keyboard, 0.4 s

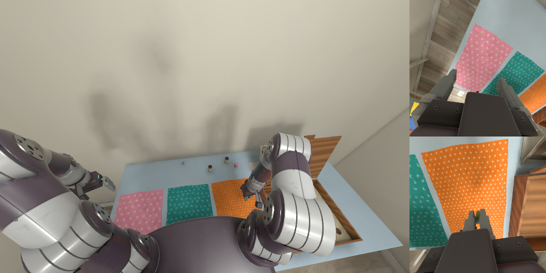R 235 779 285, -2 100 0, 98 2 21, 13. L -451 594 227, 0 100 1, 89 0 46, 94. Base. Camera 927, 0 72 69, 100 0 0

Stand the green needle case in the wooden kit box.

R> d91 s13 e3 x4
